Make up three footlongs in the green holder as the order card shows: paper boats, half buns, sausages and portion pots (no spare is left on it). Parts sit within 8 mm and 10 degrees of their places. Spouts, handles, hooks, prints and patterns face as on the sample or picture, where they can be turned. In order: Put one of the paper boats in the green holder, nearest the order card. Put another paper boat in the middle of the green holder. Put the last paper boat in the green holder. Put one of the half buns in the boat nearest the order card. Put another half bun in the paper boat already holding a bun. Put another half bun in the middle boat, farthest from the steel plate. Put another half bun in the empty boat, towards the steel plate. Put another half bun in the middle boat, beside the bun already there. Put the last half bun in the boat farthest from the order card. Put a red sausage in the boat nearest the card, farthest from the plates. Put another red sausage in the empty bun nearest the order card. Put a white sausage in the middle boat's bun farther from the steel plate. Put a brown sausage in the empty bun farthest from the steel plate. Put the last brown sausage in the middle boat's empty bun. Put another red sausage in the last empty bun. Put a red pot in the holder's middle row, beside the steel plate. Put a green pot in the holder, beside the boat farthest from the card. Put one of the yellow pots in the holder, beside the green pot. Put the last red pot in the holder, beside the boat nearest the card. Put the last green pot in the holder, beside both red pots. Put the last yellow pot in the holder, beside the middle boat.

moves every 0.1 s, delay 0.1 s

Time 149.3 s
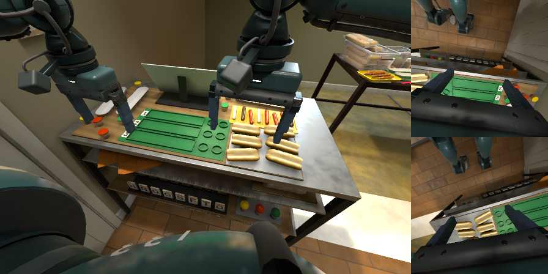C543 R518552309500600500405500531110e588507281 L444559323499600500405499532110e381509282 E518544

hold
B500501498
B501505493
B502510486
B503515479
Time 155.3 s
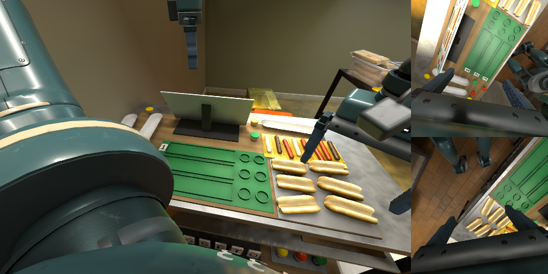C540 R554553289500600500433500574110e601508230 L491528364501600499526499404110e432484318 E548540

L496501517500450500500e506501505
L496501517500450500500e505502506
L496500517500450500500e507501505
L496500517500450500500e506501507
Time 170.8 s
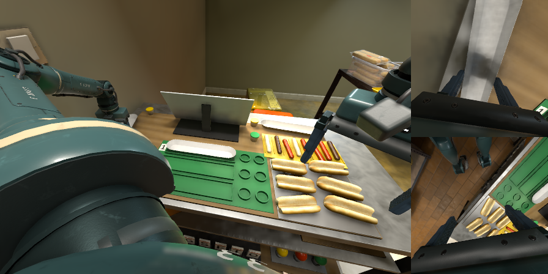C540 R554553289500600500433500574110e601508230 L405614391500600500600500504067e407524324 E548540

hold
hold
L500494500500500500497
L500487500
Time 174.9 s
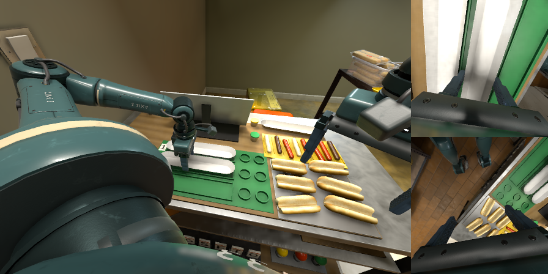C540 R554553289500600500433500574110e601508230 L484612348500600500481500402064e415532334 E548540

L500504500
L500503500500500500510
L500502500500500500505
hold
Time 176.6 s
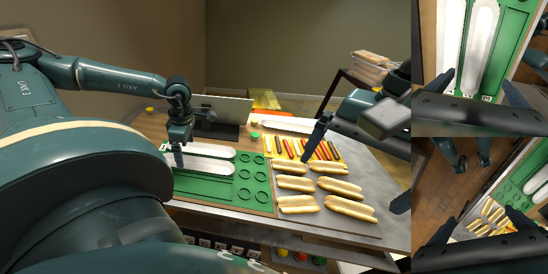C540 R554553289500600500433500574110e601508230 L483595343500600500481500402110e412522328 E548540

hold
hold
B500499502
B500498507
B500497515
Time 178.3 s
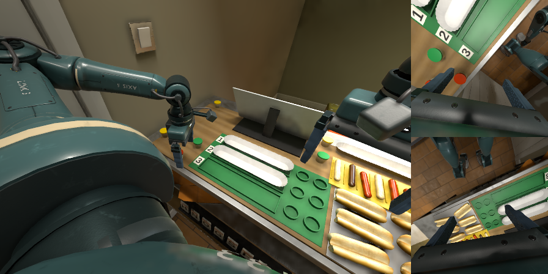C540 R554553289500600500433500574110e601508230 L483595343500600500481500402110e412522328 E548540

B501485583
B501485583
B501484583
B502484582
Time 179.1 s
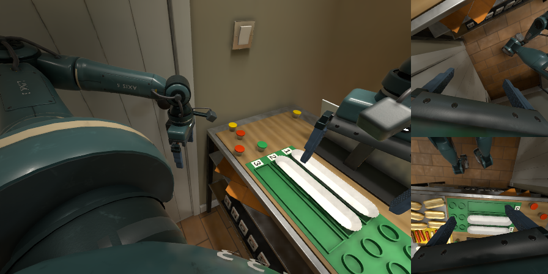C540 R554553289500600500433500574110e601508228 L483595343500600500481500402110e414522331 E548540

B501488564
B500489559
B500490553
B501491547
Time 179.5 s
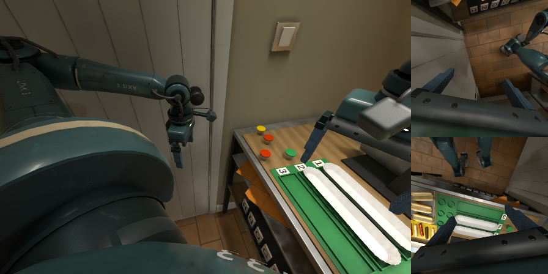C540 R554553289500600500433500574110e601508229 L483595343500600500481500402110e413522330 E548540

B501493540
B500494533
B500495525
B500497517
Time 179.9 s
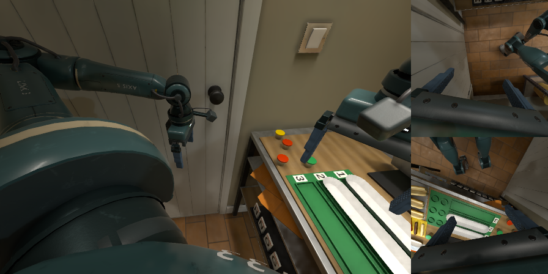C540 R554553289500600500433500574110e602508230 L483595343500600500481500402110e412522328 E548540

B500499509
hold
hold
hold
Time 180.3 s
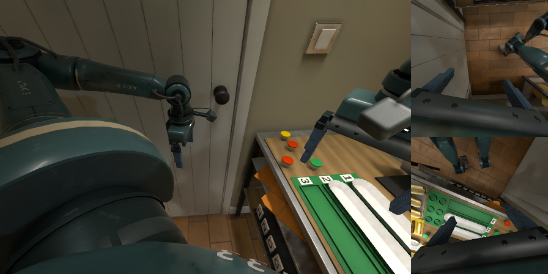C540 R554553289500600500433500574110e601508230 L483595343500600500481500402110e412522328 E548540

hold
hold
E498500
E485501
E460502
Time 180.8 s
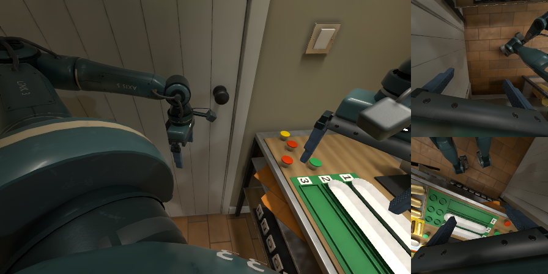C540 R553553290500600500431500573110e601508232 L482595343500600500482500402110e410522327 E547540

E427504
E395506
E370508
E354508
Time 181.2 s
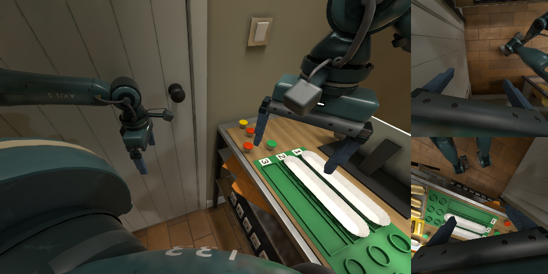C541 R520552307500600500406500534110e590508277 L432594323500600500528500404110e376521277 E520542

E350508
E356508
E374507
E401506
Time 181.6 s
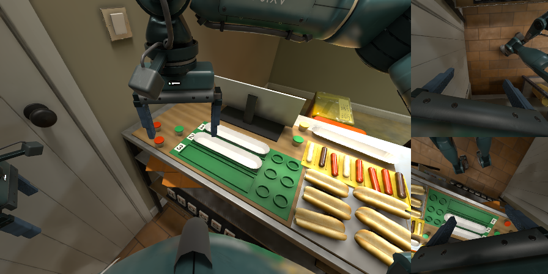C543 R472552306500600500403500475110e547507320 L391593268500600500578500437110e371521198 E486543

E435504
hold
hold
hold
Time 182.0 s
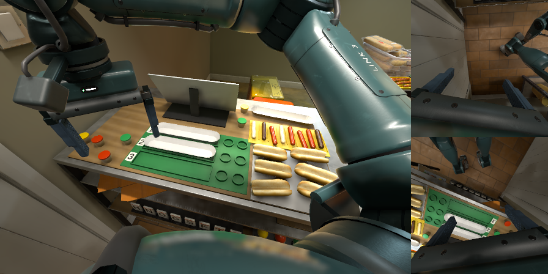C544 R460552300500600500409500459110e531507327 L386593250500600500587500451110e378520177 E476544

hold
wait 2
R501500500500500500463
R503500503500502500500
R508500507500504500500
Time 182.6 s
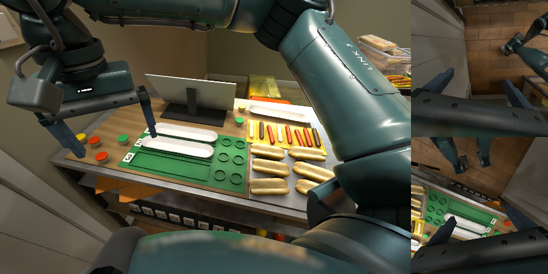C544 R460552300500600500409500459103e531507327 L386593250500600500587500451110e378520177 E476544

R519500516500510500500
R531500526500517500500
R541500534500522501500
R546501538500524501500
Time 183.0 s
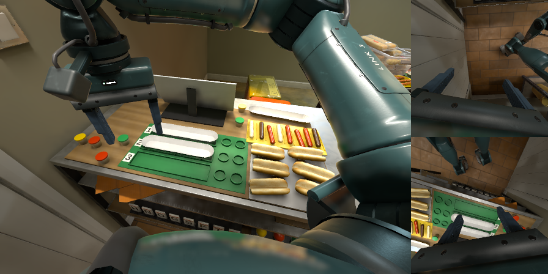C544 R470551309499600500403499477073e546508330 L386593250500600500587500451110e378520177 E476544

R548501540500525500500e555506500
R547500540500525500500e552505496
R547499539500525501500e549508493
R547500540500526501500e546510491
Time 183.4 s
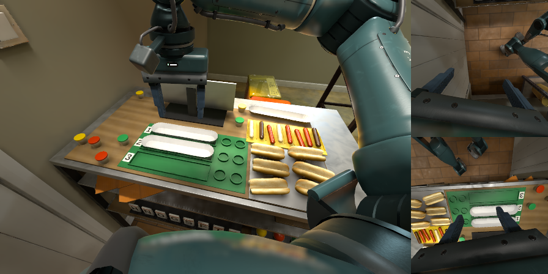C544 R493551329497600501402497520073e569512329 L386593250500600500587500451110e378520177 E476544

R547501540500525500500e541509489
R547500540500525500500
R547500540500525500500
R547500540501525500500
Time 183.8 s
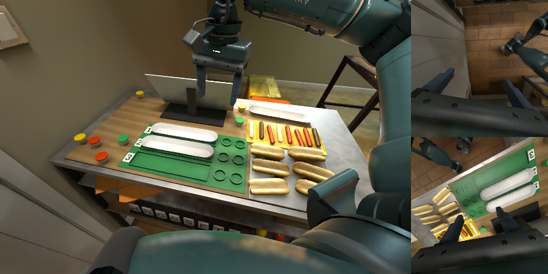C544 R511552344497600501414497551073e586516324 L386593250500600500587500451110e378520177 E476544

R547500540501525500500
R547501540501526500500
R547502540501526500500
R547504540501525500500e511503493
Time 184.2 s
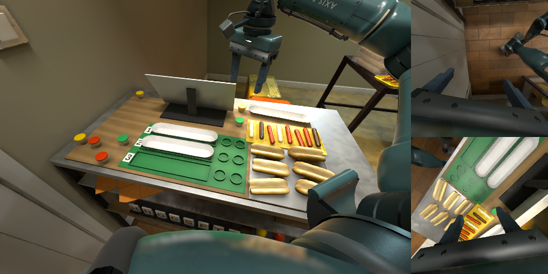C544 R532552362497600503440496580073e594521320 L386593250500600500587500451110e378520177 E476544

R547510540501525500500e508503495
R546517540501525500500e506506497
R546530540501525499500
R546541541501525499500
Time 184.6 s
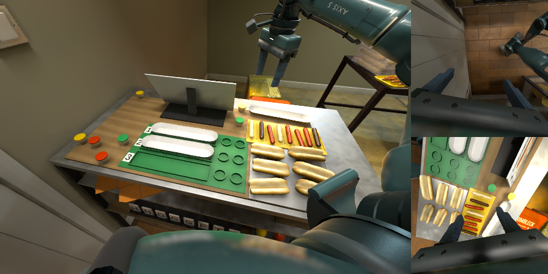C544 R552557379498600505474495596073e597523318 L386593250500600500587500451110e378520177 E476544

R547551541501525500500
R546557541502525500500
R543559539502524499500
R539557535502521499500
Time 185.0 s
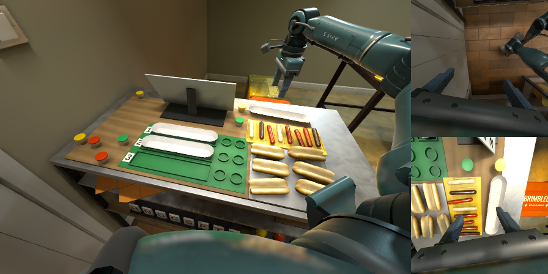C544 R573580397500600505512495599073e593531322 L386593250500600500587500451110e378520177 E476544

R528552526502516499500
R517545518501510499500
R507535510501504500500
R501524504501501500500
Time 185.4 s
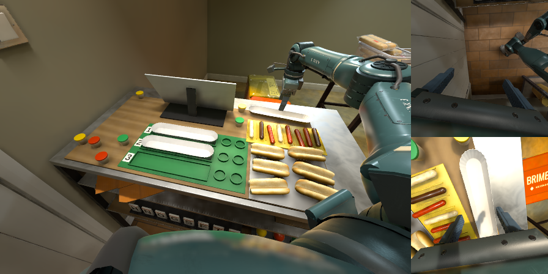C544 R584601406502600506532494594073e583540328 L386593250500600500587500451110e378520177 E476544

R499514501
R499507501
hold
hold
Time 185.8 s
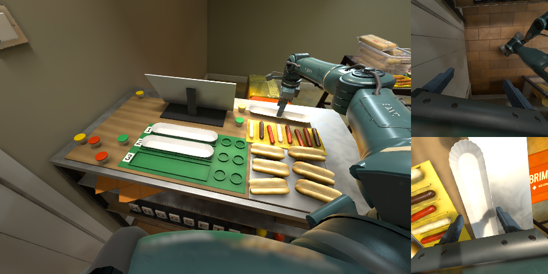C544 R584607407502600506533493594073e583542329 L386593250500600500587500451110e378520177 E476544

hold
hold
R499501501
R499502502
R499504502500499500500
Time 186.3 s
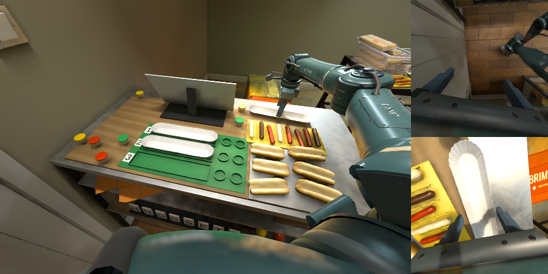C544 R584607407502600506532493594073e582542329 L386593250500600500587500451110e378520177 E476544

R500506502
R500508501
R500508501
R500507500
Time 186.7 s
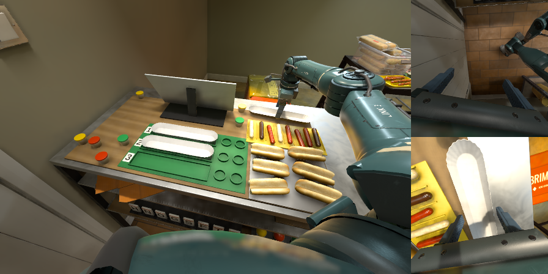C544 R584610408502600507532493595073e579544330 L386593250500600500587500451110e378520177 E476544

R500506500500500500497
R500503500500500500496
R500500500
R500499500500500500497
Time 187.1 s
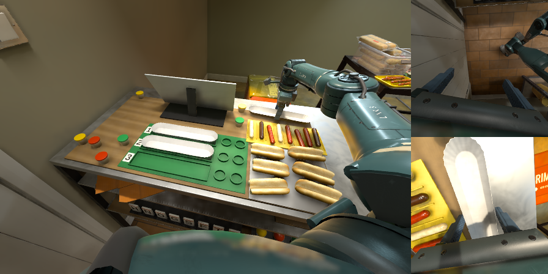C544 R584612408502600506532493595069e579545330 L386593250500600500587500451110e378520177 E476544

hold
R500500500500500500497
hold
hold
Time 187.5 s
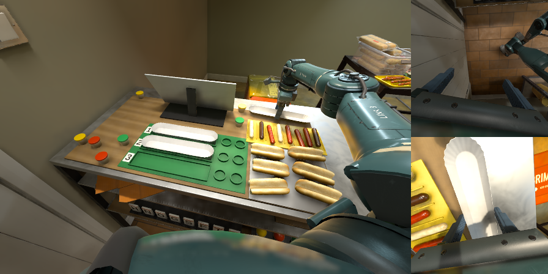C544 R584612408502600506532493595064e579545330 L386593250500600500587500451110e378520177 E476544

R500495500
R500487500
R500474500
R500462499
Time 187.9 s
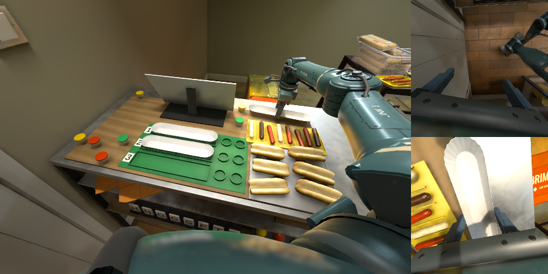C544 R584608408502600506532493595064e581541329 L386593250500600500587500451110e378520177 E476544

R500456499
R500455500
R499455500
R496455498
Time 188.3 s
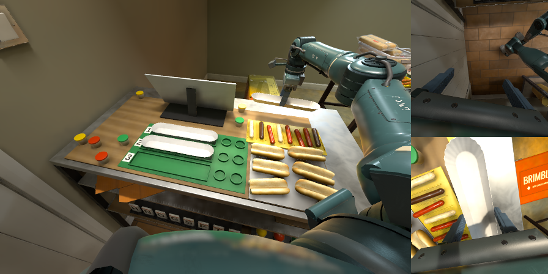C544 R584588408502600507532493595064e582533329 L386593250500600500587500451110e378520177 E476544

R488455492
R478455486500499500500e514477490
R464455477e517476488
R452457470499499500500e514482488
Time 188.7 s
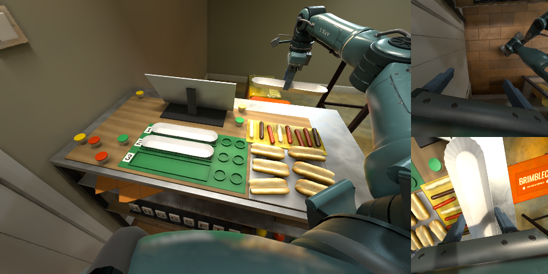C544 R574566402502600507531492595064e588523325 L386593250500600500587500451110e378520177 E476544

R446463466499499500500e509487491
R444471465500499500500e504489495
R443483464500499500500e500492498
R442494465499498501500e496495501
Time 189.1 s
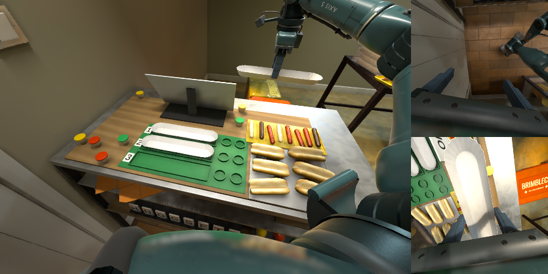C544 R554554389503600508530492595064e590518322 L386593250500600500587500451110e378521177 E476544

R442500465e491495504
R443501465499499501500
R443501465500499500500
R442503465500498500500
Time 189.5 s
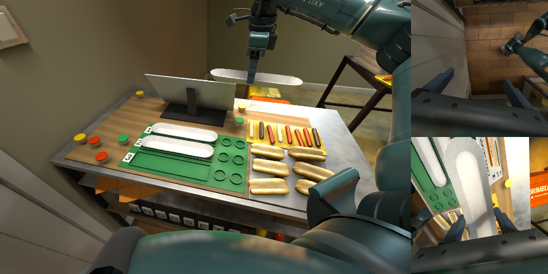C544 R526553371503600508528492596064e585516324 L386593250500600500587500451110e378520177 E476544

R442509465
R443517465499499501500
R443528465499499501500e466499512
R443538465500498500500
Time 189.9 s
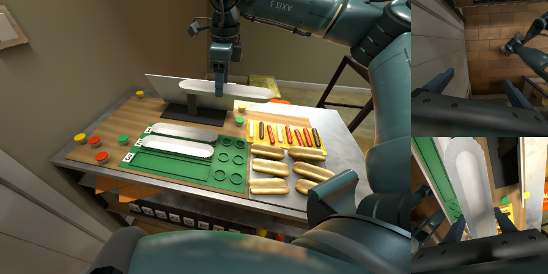C544 R504558357502600507526493596064e572515329 L386593250500600500587500451110e378520177 E476544

R444548465
R444556466
R447559468500499501500
R452559470500498501500
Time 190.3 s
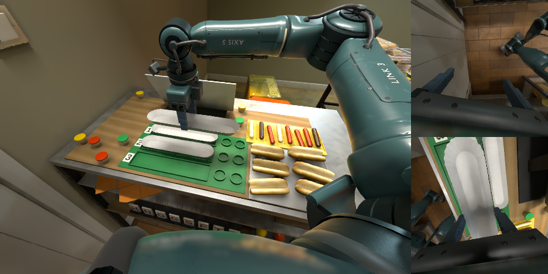C544 R480580342502600507524492597064e552521334 L386593250500600500587500451110e378520177 E476544

R465554478e460521502
R478546487e472519500
R490534496
R498524499
